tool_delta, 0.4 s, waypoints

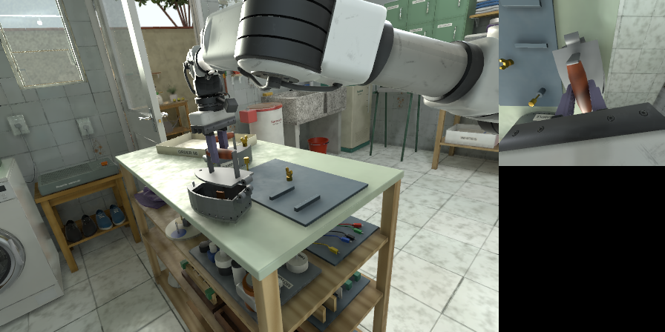R -100 204 636, 1 100 1, -61 1 -79, 25. Base. Camera 365, -4 35 93, 99 11 0

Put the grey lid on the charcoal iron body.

R489510509500500480475
